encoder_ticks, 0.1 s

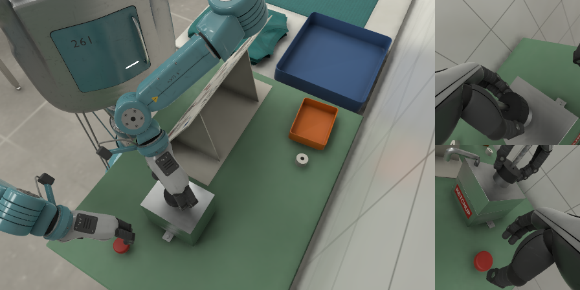R joints 40 34 -37 94 64 -71 -26, 497 -167 99, -1 0 -100, 52 86 0, 56, tips 16 11 124, 24 82 125, 7 83 125. L joints 99 4 -115 92 58 -77 115, 495 -1 147, -1 -1 -100, -96 -29 1, 45, tips 11 -16 124, 22 -76 125, 5 -78 125. Torso joints 400. Base. Camera 798 -51 840, -46 24 -85, 48 88 -1
2508,2440,1622,3112,2778,1244,1752,56,16,11,124,24,82,125,7,83,125,3174,2098,743,3100,2710,1167,3355,45,11,-16,124,22,-76,125,5,-78,125,400,0,0,2048

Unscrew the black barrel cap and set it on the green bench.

2509,2440,1621,3111,2778,1244,1751,57,16,11,124,24,83,125,7,83,125,3129,2028,789,2979,2771,1017,3490,30,21,-56,111,20,-50,118,5,-63,122,400,0,0,2048
